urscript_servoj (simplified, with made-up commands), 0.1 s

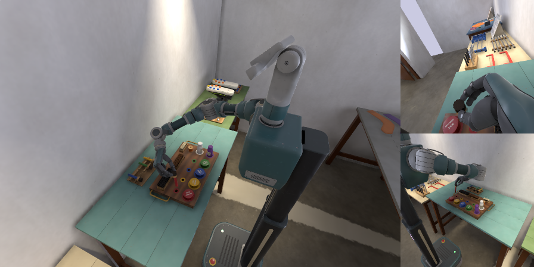R joints 66 23 -94 64 141 -76 -40, 433 41 969, -81 13 -57, 15 99 1, 15, tips 15 31 125, 24 62 126, 6 60 125, -10 41 60, -21 40 54. Torso joints 818. Base. Camera 84 564 1754, 28 -71 -64, -92 -39 3
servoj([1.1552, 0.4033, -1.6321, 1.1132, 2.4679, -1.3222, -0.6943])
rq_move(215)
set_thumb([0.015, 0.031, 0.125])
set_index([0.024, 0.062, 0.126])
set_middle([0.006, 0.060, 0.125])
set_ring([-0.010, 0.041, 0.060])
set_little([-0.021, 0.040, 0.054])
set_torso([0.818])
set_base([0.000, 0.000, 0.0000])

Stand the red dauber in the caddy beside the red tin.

servoj([1.0461, 0.3595, -1.5653, 1.0087, 2.4767, -1.4167, -0.6587])
rq_move(255)
set_thumb([0.016, 0.036, 0.123])
set_index([0.023, 0.057, 0.125])
set_middle([0.006, 0.059, 0.125])
set_little([-0.021, 0.041, 0.054])
set_torso([0.820])
set_base([0.000, 0.000, -0.0001])
